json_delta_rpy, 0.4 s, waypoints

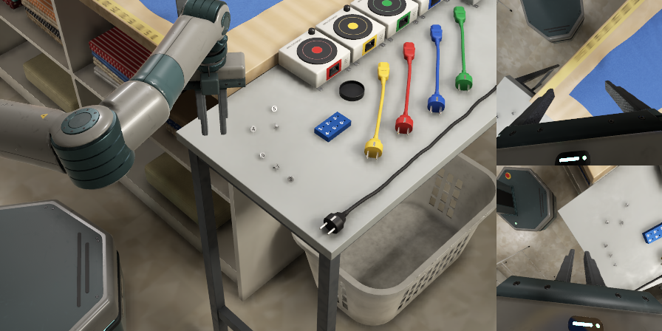R 582 -228 106, -2 0 -100, 100 -9 -2, 24. L 551 161 128, 0 0 -100, 0 100 0, 128. Camera 546 -1374 1235, 6 67 -74, 99 -13 -4

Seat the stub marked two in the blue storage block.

{"right": {"position": {"x": 93.7, "y": 56.3, "z": -24.6}, "rotation": {"roll": 0.0, "pitch": -1.0, "yaw": -40.5}}, "left": {"position": {"x": -0.2, "y": 0.3, "z": 0.0}, "rotation": {"roll": 0.0, "pitch": 0.1, "yaw": 0.0}}}
